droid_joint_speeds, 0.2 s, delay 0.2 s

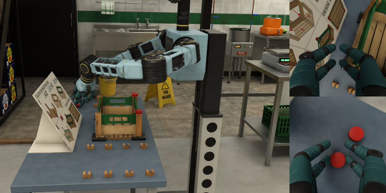R joints 54 48 -74 69 -100 40 -104, 621 -288 26, 46 27 -85, 50 -87 0, 26, tips 19 -21 131, 19 21 131, -19 23 132, -19 -23 132. L joints 81 55 -86 96 -77 58 -126, 540 151 200, 18 -52 -83, -94 -33 0, 6, tips 19 11 131, 19 -11 131, -19 -11 131, -19 11 131. Torso joints 763. Base. Camera 415 1590 665, -11 -95 -30, -99 11 2

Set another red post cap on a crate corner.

[0.21, 0.31, 0.04, 0.70, -0.04, 0.37, 0.17, 0.78, 0.000, 0.000, 0.000, 0.000, 0.000, 0.000, 0.000, -0.006, -0.005, 0.000, 0.000, -0.005, 0.00, 0.01, 0.00, 0.01, 0.00, 0.00, 0.00, 0.95, 0.000, 0.000, 0.000, 0.000, 0.000, 0.000, 0.000, 0.000, 0.000, 0.000, 0.000, 0.000, 0.000, 0.000, 0.000, 0.00]
